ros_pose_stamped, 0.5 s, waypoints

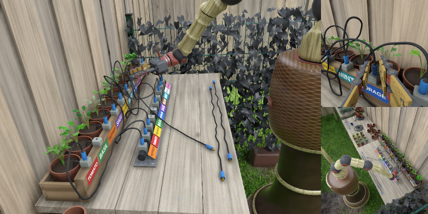R 833 -182 141, 84 51 -18, 52 -86 1, 22. Base. Camera 524 1026 579, 13 -88 -45, -99 -11 -7
pose: {position: {x: 0.8326, y: -0.1823, z: 0.1411}, orientation: {x: -0.739, y: -0.211, z: -0.618, w: 0.168}}
gripper: {position: 0.0221}
base: {forward: 0.0000, left: 0.0000, turn_left: 0.000}

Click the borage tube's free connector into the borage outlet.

pose: {position: {x: 0.7884, y: -0.1991, z: 0.1741}, orientation: {x: -0.742, y: -0.247, z: -0.593, w: 0.191}}
base: {forward: 0.0001, left: 0.0000, turn_left: 0.000}
